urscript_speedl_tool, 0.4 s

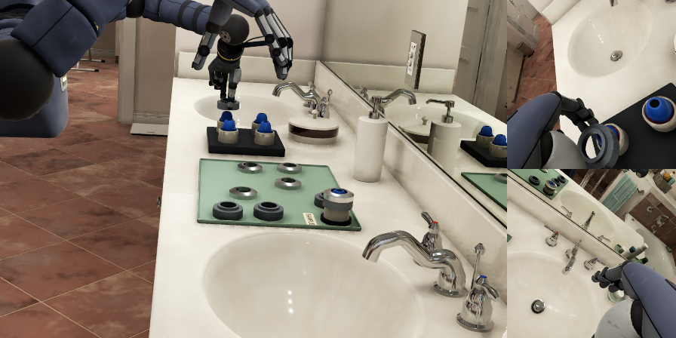R -7 162 1024, 0 100 0, 100 0 -1, 96, tips 15 -12 123, 21 106 124, 4 106 125, -13 107 122, -28 104 102. L -34 386 1838, 0 100 0, 17 0 -99, 50, tips 14 -13 124, 24 -78 125, 6 -78 125, -10 -42 56, -22 -42 51. Base. Camera 497, 2 29 96, 100 -8 0

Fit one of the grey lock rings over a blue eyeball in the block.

speedl(in_tool([0.000, 0.000, 0.000, 0.00, 0.00, 0.00]), a=5) # right
rq_move(0) # right
set_thumb([0.000, 0.000, 0.000]) # right
set_index([0.000, 0.000, 0.000]) # right
set_middle([0.000, 0.000, 0.000]) # right
set_ring([0.000, 0.000, 0.000]) # right
set_little([0.000, 0.000, 0.000]) # right
speedl(in_tool([0.003, -0.049, 0.029, 0.00, 0.00, -0.31]), a=5) # left
rq_move(161) # left
set_thumb([0.000, 0.000, 0.000]) # left
set_index([0.000, 0.000, 0.000]) # left
set_middle([0.000, 0.000, 0.000]) # left
set_ring([0.000, 0.000, 0.000]) # left
set_little([0.000, 0.000, 0.000]) # left
set_base([0.000, 0.000, 0.000])
